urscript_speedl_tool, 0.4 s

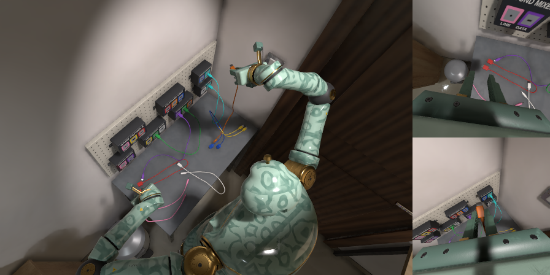R 184 681 631, -36 66 66, 87 -1 49, 15. L -178 1111 270, -37 87 33, 66 -1 75, 30. Base. Camera 2103, 10 89 45, 99 -11 0

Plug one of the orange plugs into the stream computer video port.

speedl(in_tool([0.215, -0.095, -0.178, -0.01, 0.61, 0.00]), a=5) # right
rq_move(255) # right
speedl(in_tool([0.000, 0.000, 0.000, 0.00, 0.00, 0.00]), a=5) # left
rq_move(186) # left
set_base([0.000, 0.000, 0.000])
